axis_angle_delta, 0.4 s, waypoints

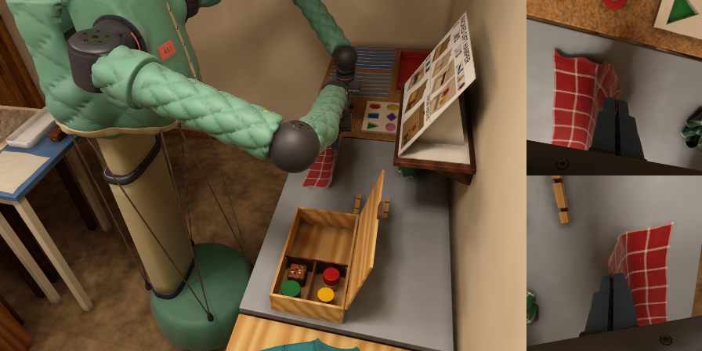R 620 151 192, 2 0 -100, -99 -14 -2, 2. L 620 408 192, 3 -1 -100, 100 0 3, 2. Base. Camera 800 -1072 1129, -27 71 -65, 96 28 -10

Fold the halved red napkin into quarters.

right position: 6.6 -0.1 -5.2; rotation: -0.01 -0.01 -1.00 3.7; gripper: 0.1
left position: 6.5 0.1 -5.3; rotation: 0.58 -0.82 0.01 0.4; gripper: 0.1
base: 0.0 0.0 0.0
